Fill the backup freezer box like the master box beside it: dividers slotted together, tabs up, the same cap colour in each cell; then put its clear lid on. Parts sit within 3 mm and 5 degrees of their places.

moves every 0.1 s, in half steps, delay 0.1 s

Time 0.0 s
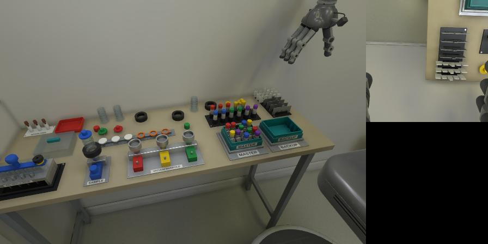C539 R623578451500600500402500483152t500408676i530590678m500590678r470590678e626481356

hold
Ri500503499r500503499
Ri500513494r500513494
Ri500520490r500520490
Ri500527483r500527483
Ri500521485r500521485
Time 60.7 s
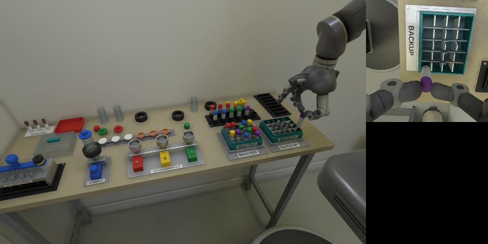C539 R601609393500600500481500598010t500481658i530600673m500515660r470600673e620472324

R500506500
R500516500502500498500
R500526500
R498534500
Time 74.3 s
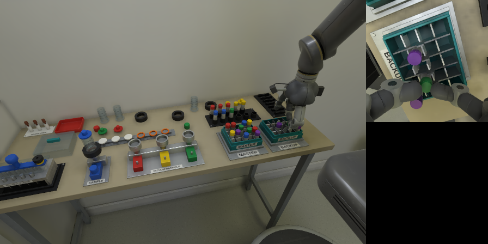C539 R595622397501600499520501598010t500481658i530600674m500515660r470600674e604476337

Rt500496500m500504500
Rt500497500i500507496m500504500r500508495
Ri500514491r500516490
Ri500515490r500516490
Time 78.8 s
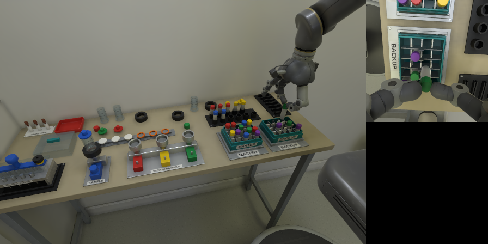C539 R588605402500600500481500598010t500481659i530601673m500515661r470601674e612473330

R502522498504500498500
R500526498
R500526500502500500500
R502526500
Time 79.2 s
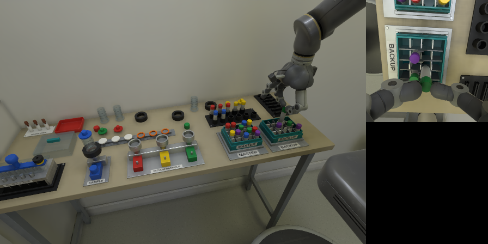C539 R588609401501600502481498598010t500481659i530601673m500515661r470601674e611473331

R500524500
R500528500
R500534500e473510518
R500536500
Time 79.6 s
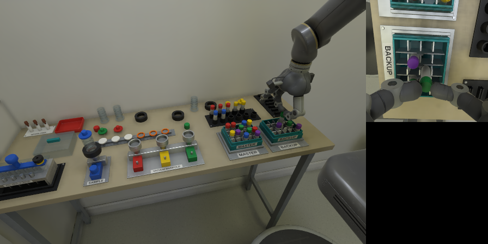C539 R588616401501600502481498598010t500481659i530601673m500515661r470601674e607475335

R500532500
R502518500
hold
hold
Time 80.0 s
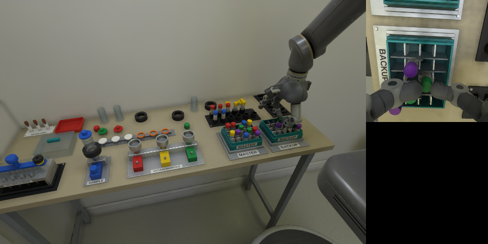C539 R588622402501600502481498598010t500481659i530601673m500515661r470601674e602477339

R500500500
Rt500503498m500496497
Rt500501499m500499499
Rt500499500m500501500
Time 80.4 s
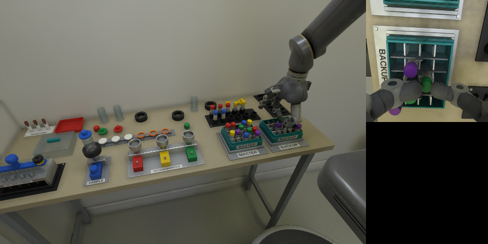C539 R588622402501600502481498598010t500481659i530601673m500515661r470601674e602477338

Rt500497500m500502500
Rt500496500m500504500
Ri500509495m500505500r500509495
Rt500499500i500515491r500516490
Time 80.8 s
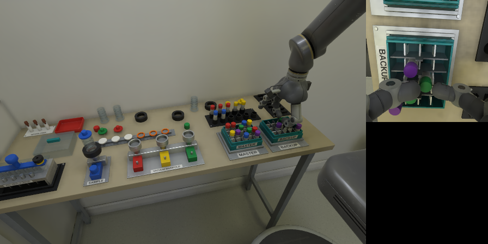C539 R588622402501600502481498598016t500479658i530601673m500517661r470601673e602477338

Ri500516489r500516489
R498498502i500514490m500500499r500514490
R486484505500504500500i500509492r500509493
R467470512500508500500i500506495r500506495
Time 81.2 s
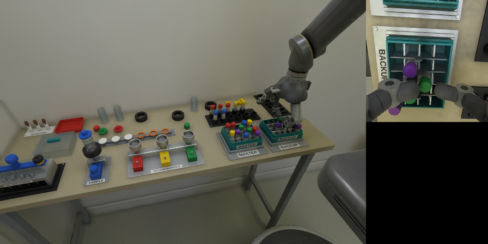C539 R588621402501600502481498598018t500478658i530621660m500520660r470620661e602477338

R432474526500514500500
R400488538498522500500
R385500545498524500500i500504496r500501499
R383502545498524502500t500500499
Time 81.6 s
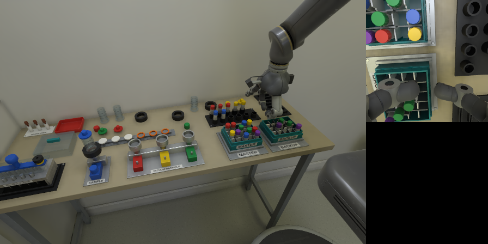C539 R571617408501600501494499600018t500478658i530622659m500519660r470624657e596479339

R385500543500526502500
R387502543500526502500i500504496e426544524
R397510540500522502500i500503497e433548522
R416520533500516502500e445544523
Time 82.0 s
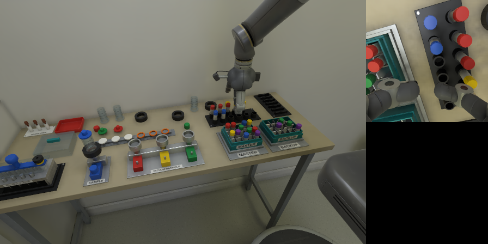C539 R545618418501600500514500599018t500478658i530622660m500519660r470625657e580488346

R455526519500510504500e467530518
R488526507e487514511
R504516502502500502500i500503497
hold
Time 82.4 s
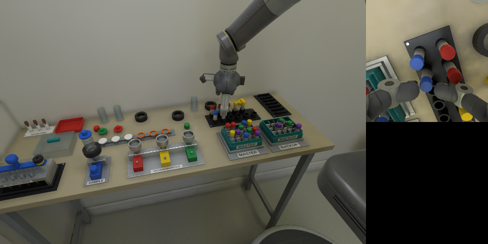C539 R536623421500600499520501598018t500478658i530621661m500519660r470625657e571496350

hold
R500500500i500503497
Rt500504500i500505495m500496500
Rt500505500i500505495m500495500
hold
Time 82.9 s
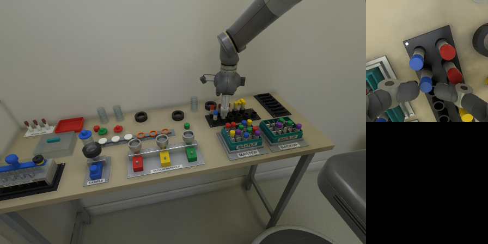C539 R536623422500600500520500598017t500479658i530619662m500519660r470625657e571496350

Rt500504500m500495500
Rt500499500m500499499
Rt500501499i500503497m500496498r500496504
R502498500t500501498i500499501m500495497r500493506
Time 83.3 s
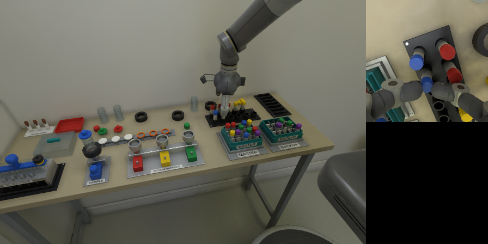C539 R537623421500600500520500598010t500482658i530619662m500516661r470625657e571495350

R502480500t500503498i500496503r500493506
R502458498i500496503r500492506
R508436494500506500500i500496503r500492506
R523426487500516500500i500499501r500492506
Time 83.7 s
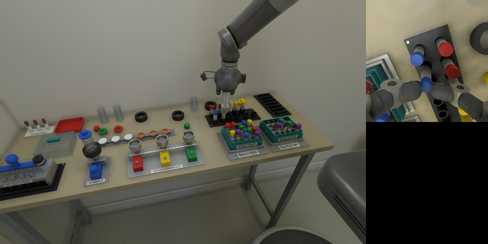C539 R537619421500600500520500598010t500481658i530613667m500515660r470617664e573493348

R554434469500534500500r500492505
R585450453500550498500
R600472442498560500500
R606492440498566500500i500499500r500496502
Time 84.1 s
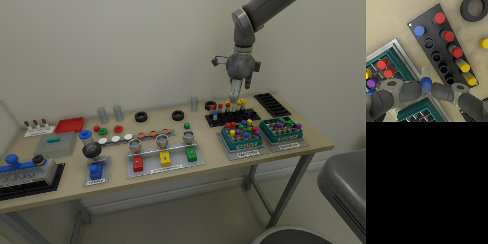C539 R548605415500600501543499590010t500481658i530611668m500515660r470607670e584483338

R608500440498566498500r500495503
R606500438498566498500i500499501r500495503
R606502438498566498500i500495503
R604504442498564498500
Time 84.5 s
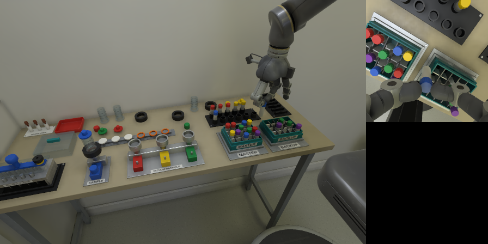C539 R571603402499600500582500558010t500481658i530610668m500515660r470602673e601475328

R585510453498552498500i500498501
R560512466500536498500i500498501
R529508484500518498500
R508504494498506498500
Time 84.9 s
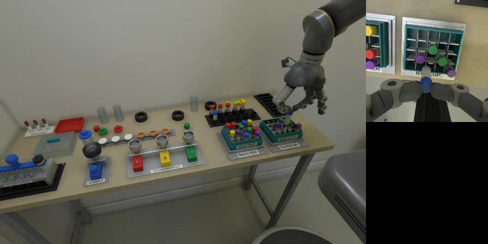C539 R590605391499600500598501522010t500481658i530606671m500515660r470601674e620471322

Ri500497501
hold
R500500500i500497501
R500510502498500498500
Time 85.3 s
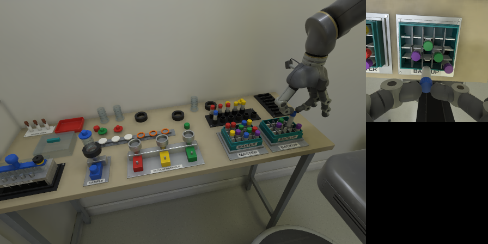C539 R591606391500600500598500519010t500481658i530602673m500515660r470601674e620471322

R500522504
R500528502
R502526500
R502524500
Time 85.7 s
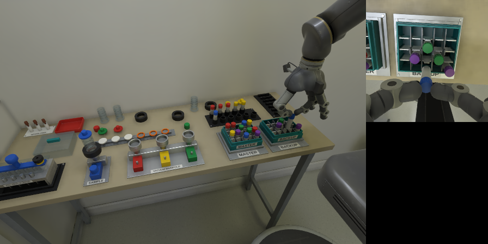C539 R591610391501600499598500519010t500481658i530600673m500515660r470600674e614472324

R500524500
R500528500
R502534500
R500536500e455512517
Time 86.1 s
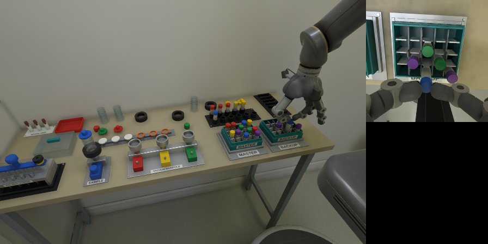C539 R591616391501600499598500519010t500481658i530600673m500515660r470600674e607473327

R500532500
R500518500
hold
hold
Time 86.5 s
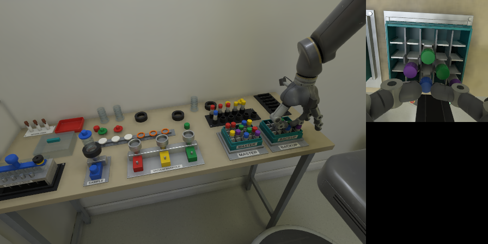C539 R591622391501600499598499519010t500481658i530600673m500515660r470600674e599476331

hold
Rm500497499
Rt500501500m500499500
Rt500499500m500501500
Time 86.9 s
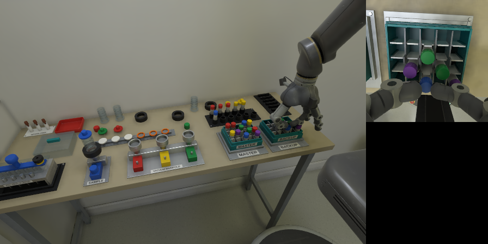C539 R591622391501600499598500519010t500481658i530600673m500515660r470600674e599476331

Rt500497500m500502500
Rt500496500m500504500
Rt500498500i500511494r500511493
Ri500517489r500516490
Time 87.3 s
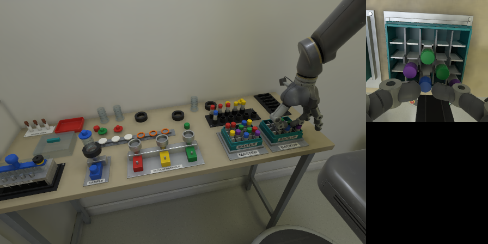C539 R591622391501600499598500519015t500479658i530600673m500517660r470600674e599476331

Ri500518488r500516489
R498496500i500513491m500501500r500513490
R488478505500502500500i500508494r500509493
R473462514500504500500i500504497r500506495
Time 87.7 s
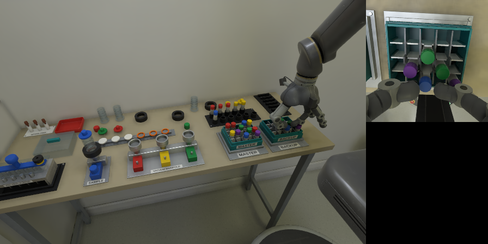C539 R591622391501600499598500519018t500478658i530620661m500519660r470618662e599476330

R436468528500510500500i500502498
R401482544500518500500
R385494551500520500500i500502498r500503497
R385498551500520500500
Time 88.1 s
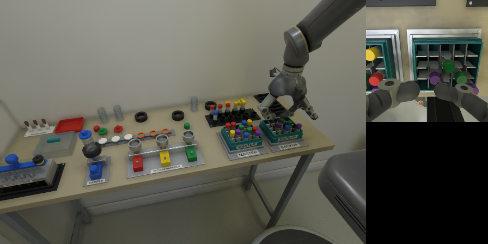C539 R577615397501600499599500511018t500478658i530622659m500520660r470621660e594477330

R387500551502520502500
R385502553502522502500
R385502553502522502500
R387506551502520502500
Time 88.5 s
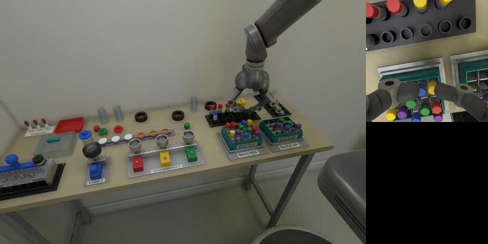C539 R552615409501600499600499494018t500478658i530623659m500520660r470622660e575487334

R403520544502516502500
R424532536502514502500
R457534521
R488530507
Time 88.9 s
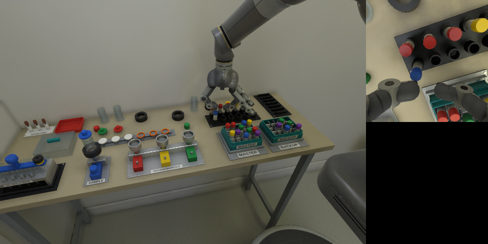C539 R530619418501600499598499481018t500478658i530623659m500520660r470622660e561499340

R502518502
hold
hold
hold
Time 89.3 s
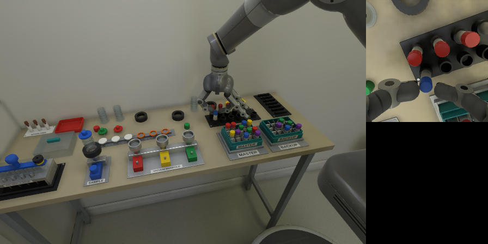C539 R528624419500600500598500481018t500478658i530623659m500520660r470622660e559502341

hold
R502498500t500504500i500502498m500496500r500503497
Rt500505500m500495500
R500498500m500495500
Rt500504500m500495500
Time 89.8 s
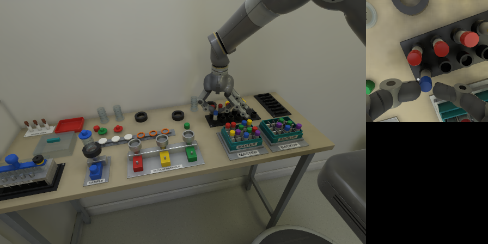C539 R528623419500600500598500481013t500481658i530622659m500517660r470621660e559502341

Rt500499500m500498499
Rt500501498i500500499m500496497r500502498
Rt500502498i500496503m500495497r500497502
R502496500t500504498i500494505m500495498r500495504
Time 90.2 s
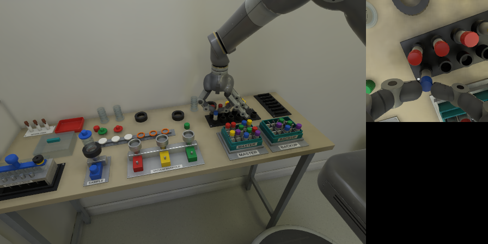C539 R528623419500600500598500481010t500481658i530621660m500515660r470620661e559502341

R502478500i500496503r500495504
R502456500500502500500i500497502r500498502
R512434497500506500500r500499501
R530424494500510500500
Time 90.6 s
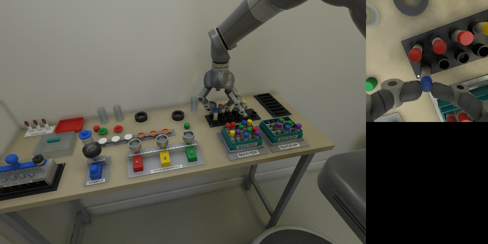C539 R528618419500600500598500480010t500482658i530611668m500515661r470612667e561500340

R569434488500522500500e542456468
R603454482500534500500
R619476479498540500500t500503498i500503498
R624494477498544500500
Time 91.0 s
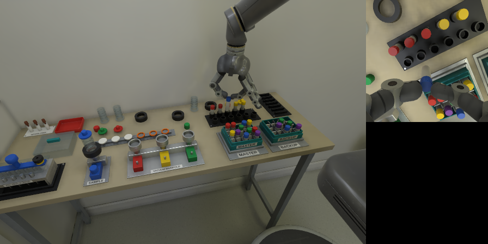C539 R542604417499600501593501464010t500482658i530608670m500515661r470611668e570490333

R624502477498544498500
R626500477498544498500
R626500477500544498500
R621504479500542498500
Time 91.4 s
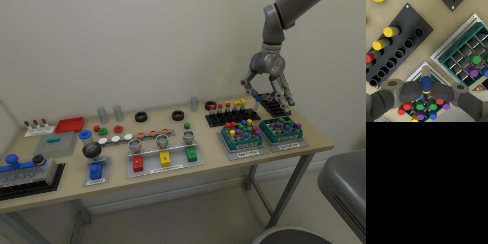C539 R570603412499600500576501435010t500482658i530609669m500515661r470611668e583482329

R599510482498534498500
R571512488498524498500
R536508494500512496500
hold
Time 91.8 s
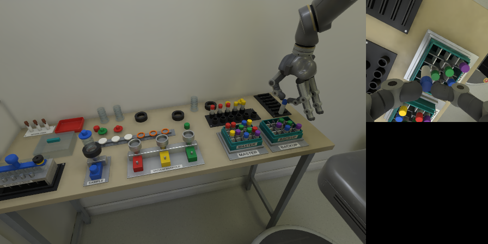C539 R592605408499600500557501418010t500482658i530609669m500515661r470611668e591478328

R500500500500500498500
hold
R500502502
R500512500498500498500
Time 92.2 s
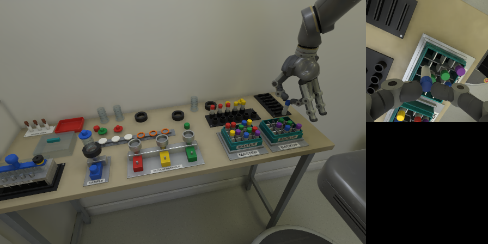C539 R593605407500600500555500417010t500482658i530609669m500515661r470611668e590478328

R498522500496500498500
R498526502
R500526500498500500500
R502526498
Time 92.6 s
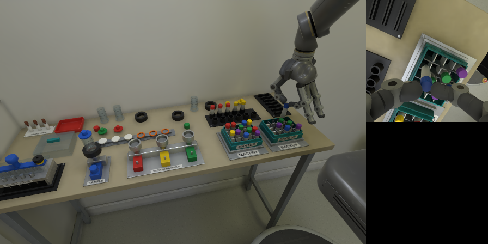C539 R593610408501600498555498417010t500482658i530609669m500515661r470611668e586480330

R502526500
R500530500
R500534500
R500534500
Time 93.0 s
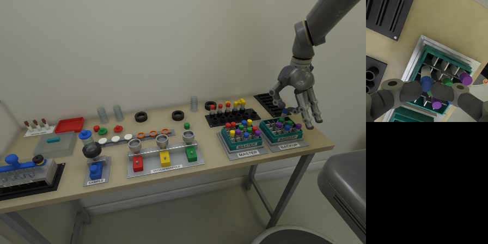C539 R593616407501600497555497417010t500482658i530609669m500515661r470611669e582483334

R500532500
R500520500
hold
hold
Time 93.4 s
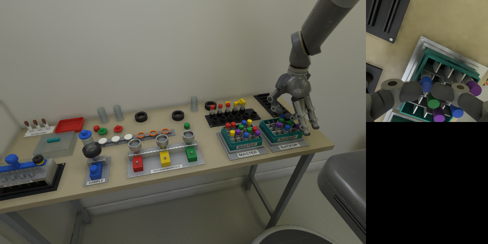C539 R593622407501600497555497417010t500481658i530609669m500515660r470611669e579486338

Rt500502499m500496498r500500499
Rt500501500i500501500m500499500
Rt500499500m500501500r500501499
Rt500498500m500502500
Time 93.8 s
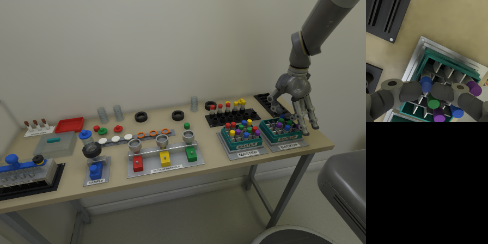C539 R593622407501600498555497417010t500481658i530609669m500515660r470607671e579486338

Rt500496500i500499501m500504500r500505497
Ri500500501
Rt500498500i500507495m500503500r500511492
Ri500508494r500511492
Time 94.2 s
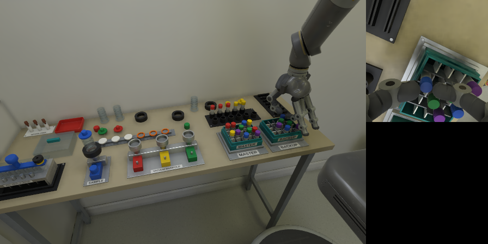C539 R593622407501600498555497417017t500478658i530610669m500518660r470608670e579486338

R500496502i500506495r500507494
R489478509i500505496r500505496
R475460523i500505496r500508493
R447466549502500500500i500507495
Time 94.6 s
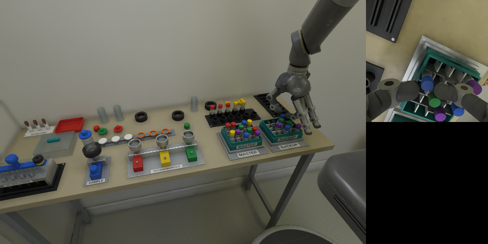C539 R592620408501600498555498417019t500478658i530614666m500520660r470617663e580485337

R419482575
R405496586502500502500t500501500i500505496
R407506585i500505496r500501499
R417516575i500504496
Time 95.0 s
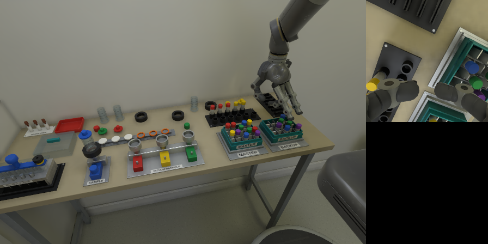C539 R576615423501600499555498417019t500478658i530621661m500520660r470624657e571491341

R430528564
R460534538504500502500i500503497
R489532511
R502518500
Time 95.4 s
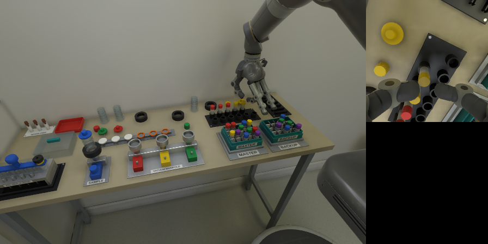C539 R561621436501600499555499417018t500478658i530621660m500520660r470625657e562503351

hold
Ri500504496
R502500498500500500500
Rt500504500i500502498m500495500
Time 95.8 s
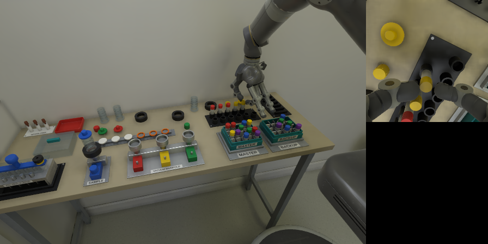C539 R561623436500600500555500417018t500478658i530622659m500520660r470625657e562504351

Rt500505500
R500500500i500503497m500495500
Rt500504500m500494500
Rt500500499i500503497m500498498
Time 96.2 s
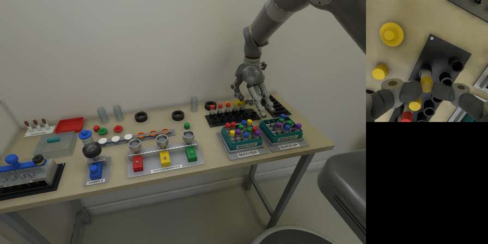C539 R561623436500600500555500417011t500482658i530621660m500516661r470625657e562504351

R500502500t500501498i500501499m500495497r500495504
Rt500502497i500497503r500493506
Rt500504498i500495504m500495498r500492506
Ri500494504r500492506
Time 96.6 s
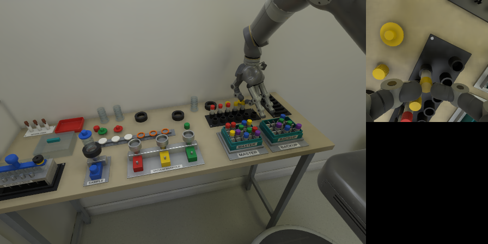C539 R561623436500600500555500417010t500481658i530619662m500515660r470621660e562504351

Ri500495504r500492506
Ri500493504r500492505
Rt500503498i500494504r500492505
R500498500r500492505
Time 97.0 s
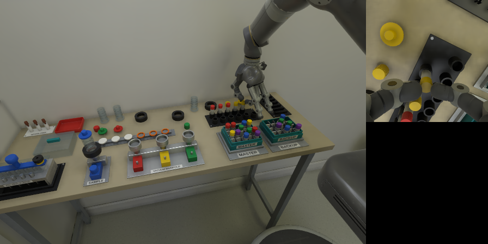C539 R561623436500600500555500417010t500481658i530612667m500515660r470611667e562504351

R500480500i500495503r500493504
R502460500r500494503
R508440494
R519430485i500497501
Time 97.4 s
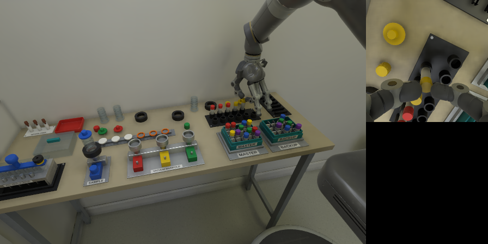C539 R561619436500600500555500417010t500481658i530605671m500515660r470602673e563502350

R546434467
R573446448i500497501
R588468435
R592490429
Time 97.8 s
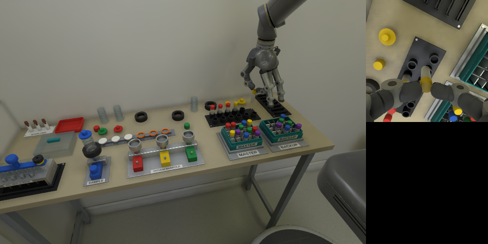C539 R571605429500600501555501417010t500481658i530601673m500515660r470600673e573490341

R594500429
R592504431
R575510444
R552512461
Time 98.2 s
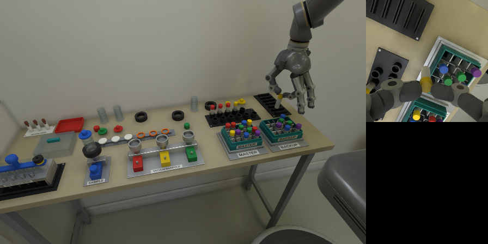C539 R592604414499600501555501417010t500481658i530600673m500515660r470600673e588480331

R525508481
R508502494
hold
hold
